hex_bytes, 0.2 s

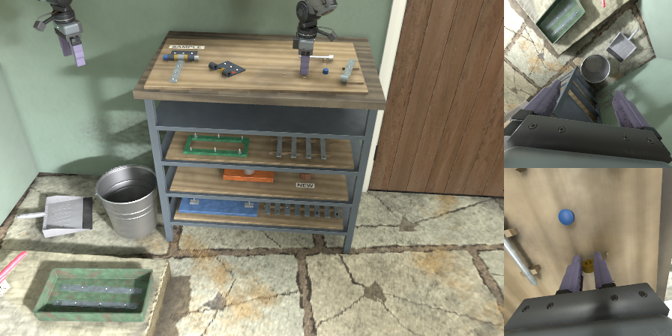R 189 720 1504, 0 100 0, -15 0 -99, 23. L -597 652 1450, 0 100 0, -65 0 76, 94. Base. Camera 1590, 0 61 79, 100 0 0

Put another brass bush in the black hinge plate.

8057FE7B4800800800FFF800800800800800800000800800800
